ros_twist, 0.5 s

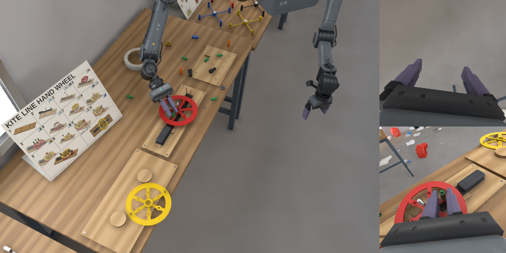R 314 -685 865, 84 23 -50, 26 -97 0, 21. L 462 -18 743, 0 0 -100, 0 100 0, 94. Base. Camera 1260 -938 2097, -55 20 -81, 34 94 0

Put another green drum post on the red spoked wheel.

right_twist: {linear: {x: -0.004, y: -0.003, z: 0.068}, angular: {x: -0.01, y: 0.03, z: -0.05}}
right_gripper: {position: 0.021}
left_twist: {linear: {x: 0.000, y: 0.000, z: 0.000}, angular: {x: 0.00, y: 0.00, z: 0.00}}
left_gripper: {position: 0.094}
cmd_vel: {linear: {x: 0.000, y: 0.000}, angular: {z: 0.000}}
